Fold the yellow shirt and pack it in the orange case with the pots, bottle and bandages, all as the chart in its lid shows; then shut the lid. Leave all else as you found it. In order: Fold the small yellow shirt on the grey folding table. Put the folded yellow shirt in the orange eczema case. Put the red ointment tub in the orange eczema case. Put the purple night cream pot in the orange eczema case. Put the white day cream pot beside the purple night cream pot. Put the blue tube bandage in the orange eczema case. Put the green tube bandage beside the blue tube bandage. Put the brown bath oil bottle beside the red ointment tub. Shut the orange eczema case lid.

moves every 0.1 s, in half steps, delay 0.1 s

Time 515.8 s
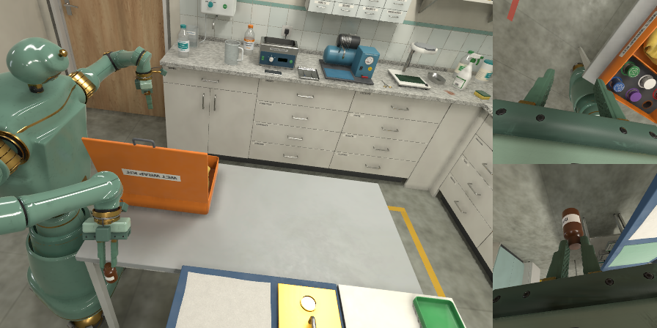C538 R428696373505587450599501512019e375631351 L407678574509600503529500404061e353649618

hold
hold
B499500500
B492501500
B478503500
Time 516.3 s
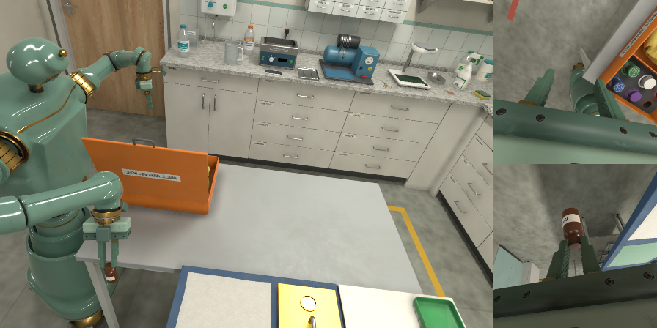C538 R428696373505587450599501512019e375631351 L407678574508600503529500404061e353649618

B464504500
B453506500
R494496500500498498500 B447507500
B445507499
B449506499
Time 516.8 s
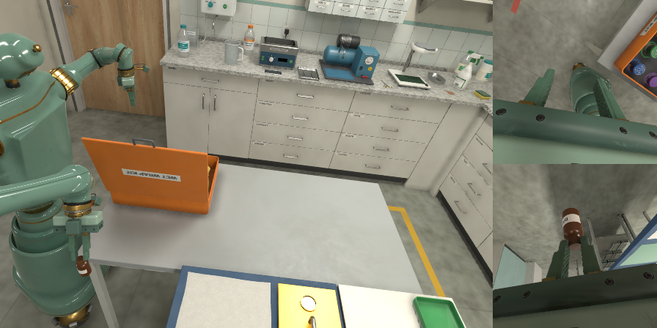C538 R405696377506587450599500513019e354631355 L384678579509600503529500404061e333649622

B458505500
B470504500
B485502500
B493504500
B493510500
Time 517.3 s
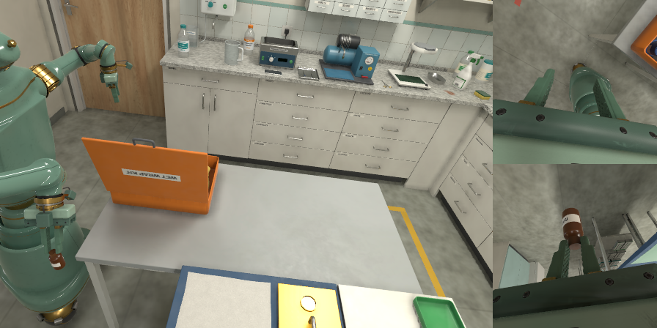C538 R388696380506587450599500513019e335631358 L368678582509600503528500404061e314649625

R498498502 B488518500
B483525501
B479530501
B476534501
B475536501
